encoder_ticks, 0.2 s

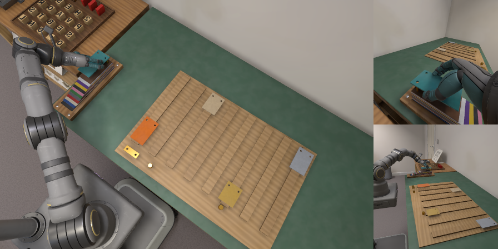R joints -51 66 21 40 108 -99 -19, 492 379 946, 63 1 -77, 13 -99 10, 49, tips 13 8 105, 18 65 105, 3 74 105. Torso joints 512. Base. Camera 246 -186 1702, 30 17 -94, 58 -81 4
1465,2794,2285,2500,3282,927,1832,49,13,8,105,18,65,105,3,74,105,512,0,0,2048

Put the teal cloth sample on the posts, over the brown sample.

1466,2800,2285,2503,3281,931,1838,34,12,16,104,18,65,105,3,68,105,512,0,0,2048
